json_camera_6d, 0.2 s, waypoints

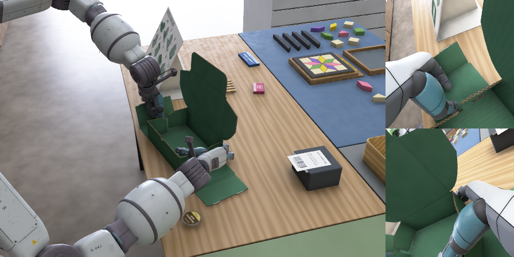R 32 71 1444, -34 -18 92, 94 -3 34, 119, tips 22 -24 146, 30 140 148, 5 141 148. L -126 -27 1628, 26 91 31, 34 21 -92, 17, tips 21 -31 153, 23 -83 154, 8 -54 93. Base. Camera 941, -4 -82 -58
{"right": {"position": [0.032, 0.071, 1.444], "rotation": [0.033, -0.983, -0.178, 0.939, -0.031, 0.343], "gripper": 0.119, "thumb": [0.022, -0.024, 0.146], "index": [0.030, 0.140, 0.148], "middle": [0.005, 0.141, 0.148]}, "left": {"position": [-0.126, -0.027, 1.628], "rotation": [0.903, -0.345, 0.256, 0.340, 0.210, -0.917], "gripper": 0.017, "thumb": [0.021, -0.031, 0.153], "index": [0.023, -0.083, 0.154], "middle": [0.008, -0.054, 0.093]}, "base": [0.000, 0.000, 0.000]}

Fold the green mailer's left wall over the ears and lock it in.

{"right": {"position": [0.030, 0.077, 1.450], "rotation": [0.024, -0.978, -0.209, 0.939, -0.049, 0.340], "gripper": 0.119, "thumb": [0.016, -0.022, 0.146], "index": [0.030, 0.137, 0.149], "middle": [0.006, 0.142, 0.148]}, "left": {"position": [-0.125, -0.020, 1.631], "rotation": [0.905, -0.338, 0.259, 0.339, 0.204, -0.918], "gripper": 0.028, "thumb": [0.021, -0.028, 0.153], "index": [0.021, -0.096, 0.156], "middle": [0.008, -0.054, 0.093]}, "base": [0.000, 0.000, 0.000]}
